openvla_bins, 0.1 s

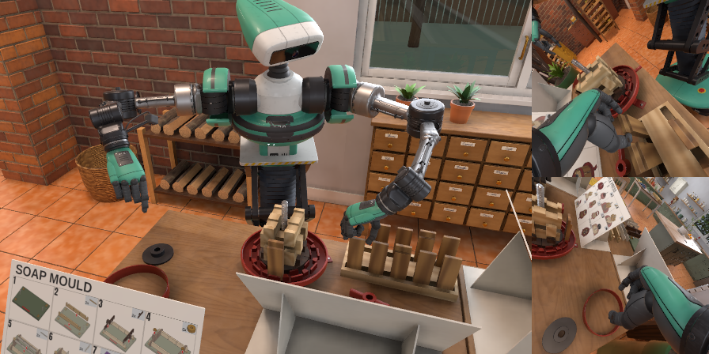R -310 61 975, 2 86 50, 53 42 -74, 28, tips 15 17 124, 15 77 125, 6 43 74, -10 40 66, -21 39 60. L 239 159 1033, 1 86 51, 94 17 -30, 28, tips 15 -17 124, 15 -76 126, 6 -44 75, -10 -40 66, -22 -39 60. Base. Camera 1598, -2 -86 -51

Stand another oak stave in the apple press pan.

128 128 128 128 128 128 75 128 128 128 128 128 128 128 128 128 128 128 128 128 128 128 128 128 128 128 128 128 51 128 128 128 128 129 128 128 128 128 128 128 128 128 128 128 128 128 128
